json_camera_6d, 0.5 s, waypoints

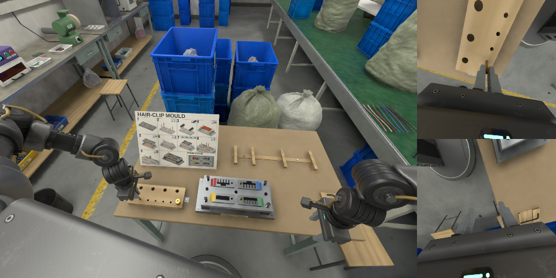R 358 297 557, 0 66 75, 20 -74 64, 52. L -318 246 738, 0 65 76, 5 76 -65, 7. Base. Camera 800, 0 -66 -76
{"right": {"position": [0.358, 0.297, 0.557], "rotation": [-0.979, -0.153, 0.134, 0.204, -0.738, 0.643], "gripper": 0.052}, "left": {"position": [-0.318, 0.246, 0.738], "rotation": [0.999, -0.034, 0.032, 0.046, 0.756, -0.653], "gripper": 0.007}, "base": [0.000, 0.000, 0.000]}

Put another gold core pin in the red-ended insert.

{"right": {"position": [0.357, 0.297, 0.557], "rotation": [-0.978, -0.155, 0.137, 0.207, -0.733, 0.648], "gripper": 0.052}, "left": {"position": [-0.271, 0.197, 0.690], "rotation": [0.999, -0.037, 0.031, 0.048, 0.756, -0.653], "gripper": 0.000}, "base": [0.000, 0.000, 0.000]}
